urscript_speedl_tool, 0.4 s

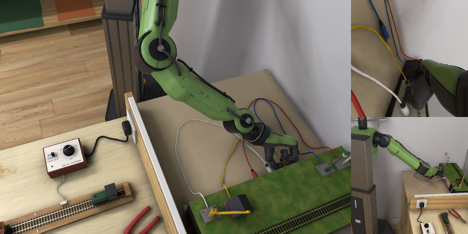R 382 797 367, 38 68 -63, 91 -15 38, 2, tips 20 34 106, 18 57 108, 6 45 63, -10 44 56. Base. Camera 841, 6 83 55, 100 -7 0

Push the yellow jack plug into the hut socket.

speedl(in_tool([0.003, 0.007, -0.005, -0.01, 0.01, -0.01]), a=5)
rq_move(235)
set_thumb([0.000, -0.046, 0.020])
set_index([-0.009, 0.045, 0.020])
set_middle([0.000, 0.000, 0.000])
set_ring([0.000, 0.000, 0.000])
set_base([0.000, 0.000, -0.002])
